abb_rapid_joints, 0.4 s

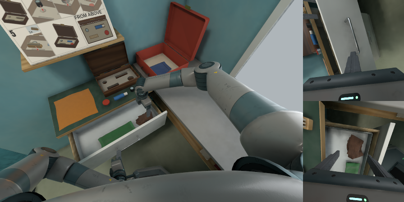R joints 69 12 -108 76 73 -64 137, 596 -21 161, 1 0 -100, -91 -42 -1, 110. L joints 32 27 -124 113 -28 -107 37, 332 168 112, 78 14 -60, -59 -10 -80, 0. Torso joints 788. Base. Head -8 55. Camera 127 -9 937, 56 -8 -82, -14 -99 0
T_ROB_R: MoveAbsJ [68.8,11.6,-107.9,75.7,73.0,-63.9,136.5], vmax, fine, tool0;
T_ROB_R: g_MoveTo 109.6;
T_ROB_L: MoveAbsJ [32.2,27.4,-124.5,112.6,-28.5,-107.1,37.0], vmax, fine, tool0;
T_ROB_L: g_MoveTo 0.0;
Set_torso [788.3];
Set_base [0.0,0.0,0.0];
Set_head [-8.0,55.0];

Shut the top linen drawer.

T_ROB_R: MoveAbsJ [77.3,20.5,-106.5,100.0,73.7,-71.8,149.0], vmax, fine, tool0;
T_ROB_L: g_MoveTo 0.2;
Set_base [0.0,0.1,0.0];
Set_head [-8.2,55.0];
